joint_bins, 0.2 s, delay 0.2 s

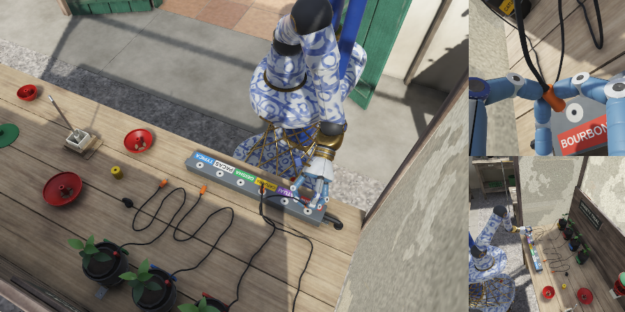R joints -37 38 21 130 46 -61 143, 464 348 892, 85 25 -46, -35 -38 -86, 11, tips 0 -13 131, 13 9 133, -12 2 131. Torso joints 501. Base. Camera 903 477 1805, -41 -37 -83, -62 78 -4

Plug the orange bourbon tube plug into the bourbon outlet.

124 137 128 124 132 114 138 0 128 127 129 129 128 128 128 128 128 128 128 128 128
